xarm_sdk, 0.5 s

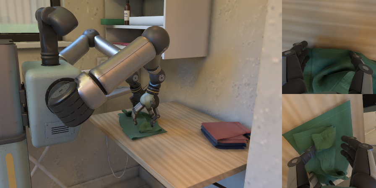R 468 47 42, -26 7 -96, -92 28 27, 66, tips 0 -43 145, 23 41 147, 0 41 147, -23 41 147. L 561 200 30, 42 10 -90, 10 -99 -6, 111, tips 0 65 145, 23 -64 146, 0 -64 146, -23 -64 147. Camera -87 -996 499, 44 86 -26, 89 -46 1
right.set_servo_cartesian([467.9, 46.8, 42.1, 164.5, -0.2, -106.9])
right.set_gripper_position(445)
right.move_thumb(0.0, -43.1, 144.9)
right.move_index(23.0, 40.6, 146.6)
right.move_middle(0.0, 40.6, 147.1)
right.move_ring(-23.0, 40.7, 146.7)
left.set_servo_cartesian([561.2, 200.3, 29.8, -176.2, -25.0, 4.0])
left.set_gripper_position(748)
left.move_thumb(0.0, 64.9, 145.0)
left.move_index(23.0, -64.3, 146.4)
left.move_middle(0.0, -63.8, 146.3)
left.move_ring(-23.0, -64.2, 146.6)

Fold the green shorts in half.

right.set_servo_cartesian([448.0, 52.2, 42.7, 164.4, -0.3, -106.9])
right.move_thumb(0.0, -43.5, 145.1)
right.move_index(23.0, 40.9, 146.7)
right.move_middle(0.0, 41.0, 147.1)
right.move_ring(-23.0, 40.6, 146.8)
left.set_servo_cartesian([561.3, 201.0, 28.3, -175.6, -24.9, 3.8])
left.set_gripper_position(744)
left.move_thumb(0.0, 64.6, 145.3)
left.move_index(23.0, -64.5, 146.3)
left.move_middle(0.0, -63.9, 146.2)
left.move_ring(-23.0, -63.8, 147.0)
